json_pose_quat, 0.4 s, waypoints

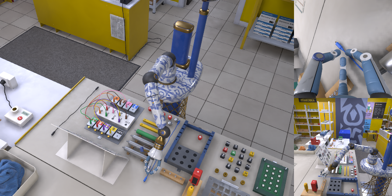R 750 243 871, 69 2 -72, -72 -2 -69, 15, tips 0 -16 147, 13 7 147, -13 8 146. Base. Camera 1518 589 2382, -62 -31 -72, -49 87 4
{"arm": {"position": [0.750, 0.243, 0.871], "rotation": [0.267, -0.666, 0.646, -0.260], "gripper": 0.015, "thumb": [0.000, -0.016, 0.147], "index": [0.013, 0.007, 0.147], "middle": [-0.013, 0.008, 0.146]}, "base": [0.000, 0.000, 0.000]}

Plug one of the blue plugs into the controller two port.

{"arm": {"position": [0.764, 0.244, 0.864], "thumb": [0.000, -0.015, 0.147], "index": [0.013, 0.008, 0.147], "middle": [-0.013, 0.007, 0.147]}}
